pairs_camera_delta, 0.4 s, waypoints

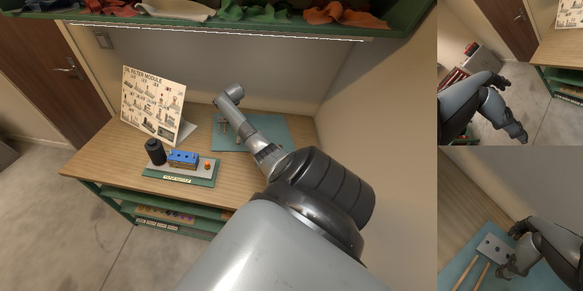R 53 -173 923, -1 67 74, 2 -74 67, 74, tips 17 1 124, 28 91 125, 6 92 125, -13 40 67. L -548 212 306, 0 67 74, 74 50 -45, 96, tips 17 13 122, 29 -106 123, 6 -107 125, -18 -107 121. Base. Head -48 48. Camera 623, 0 -67 -74

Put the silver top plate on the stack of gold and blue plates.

R: position x=-2 y=+16 z=+18 rotation rx=+0.1 ry=+0.2 rz=+0.2 grip=-12 thumb thumb_x=+0 thumb_y=+6 thumb_z=+0 index index_x=+0 index_y=-6 index_z=+0 middle middle_x=+0 middle_y=-8 middle_z=+0 ring ring_x=+0 ring_y=+0 ring_z=-1 | L: position x=+0 y=-1 z=+1 | base forward=+0 left=+0 turn_left=+0.0 | head pan=+0.4 tilt=+0.0
